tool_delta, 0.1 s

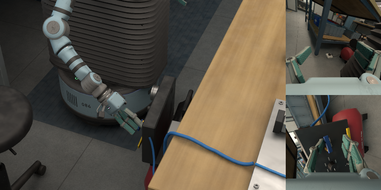R -22 1264 1263, 71 60 -37, -45 79 41, 53. L 167 1198 2034, 60 7 -80, -74 -34 -58, 120. Camera 1661, 0 66 75, 100 0 0

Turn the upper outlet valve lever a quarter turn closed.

R509510481493499497490 L501501501500500500500
